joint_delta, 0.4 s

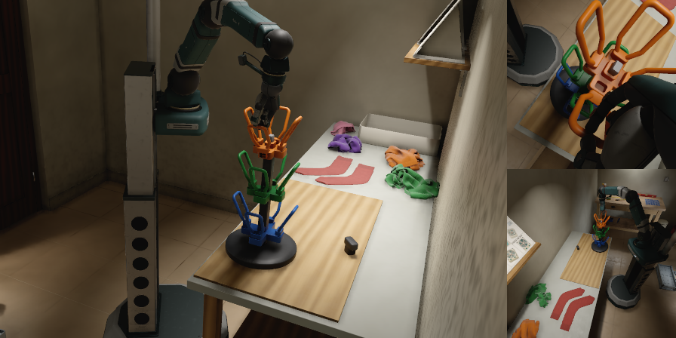R joints 65 34 68 83 -117, 260 -521 1318, -40 -41 -82, 47 67 -57, 0, tips 18 35 106, 20 54 109, 7 45 63. Torso joints 848. Base. Camera 64 -1761 1727, 14 91 -39, 99 -13 7

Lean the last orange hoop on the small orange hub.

R485475509516514500t500506498i500493495m500500500 B500500500
